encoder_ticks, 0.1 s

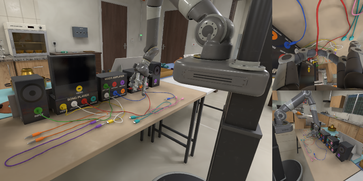R joints 15 44 -19 121 -93 -53 -45, 497 -106 124, 23 44 -87, -82 56 7, 4, tips 0 -17 159, 30 109 170, 0 10 161, -30 99 175. Torso joints 867. Base. Camera -7 718 437, 47 -82 -32, -86 -51 4
2215,2553,1836,3428,987,1448,1533,4,0,-17,159,30,109,170,0,10,161,-30,99,175,867,0,0,2048

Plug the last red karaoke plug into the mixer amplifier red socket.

2212,2535,1853,3464,1064,1501,1533,0,0,3,145,30,110,169,0,-22,136,-30,99,174,867,0,0,2048
